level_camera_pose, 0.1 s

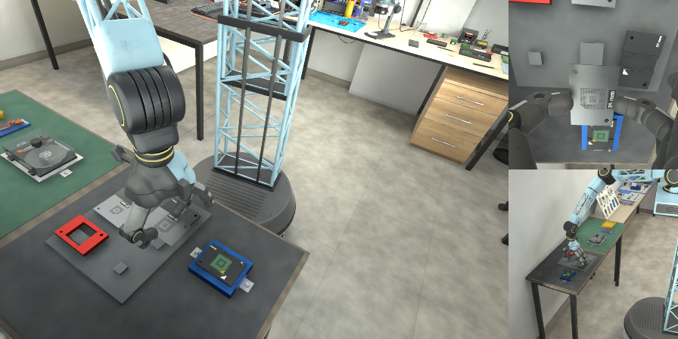R -124 494 381, 0 100 1, 53 -1 85, 45, tips 0 -36 159, 30 100 173, 0 33 161, -30 101 173. Camera 572, 7 65 75, 99 -11 0
R469624345500600501553499585045t500500500i500500500m500500500r500500500

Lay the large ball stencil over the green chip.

R480622341500600502553498585030t500504499i500501500m500494498
